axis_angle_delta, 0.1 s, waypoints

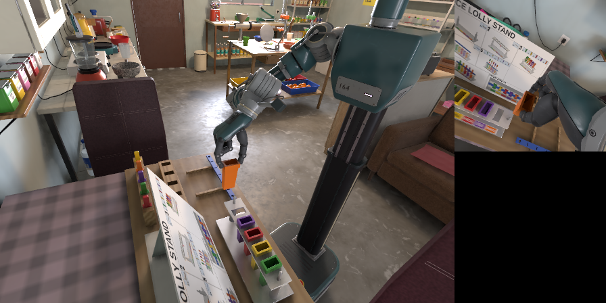R 510 -75 271, 5 18 -98, 97 -25 1, 27, tips 15 17 124, 15 73 125, 6 45 63, -10 43 56, -22 42 51. Camera 851 315 673, -52 -62 -58, -79 61 6

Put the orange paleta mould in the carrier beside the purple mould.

position: -1.0 3.8 -2.6; rotation: 0.66 -0.07 -0.75 0.3; gripper: 1.1; thumb: 0.1 1.5 -0.2; index: 0.2 -1.5 -0.3; middle: 0.0 0.0 0.0; ring: 0.0 0.0 0.0; little: 0.1 -0.1 0.1
